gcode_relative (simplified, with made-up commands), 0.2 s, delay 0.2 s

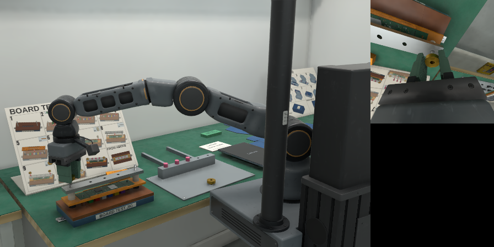R 317 571 925, 0 0 -100, -64 77 0, 27. Base. Camera -693 756 1322, 85 -47 -25, -48 -88 -1

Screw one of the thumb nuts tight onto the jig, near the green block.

G91 G1 X0.1 Y0.0 Z-4.8 A0.0 B0.0 C0.0 S16.8
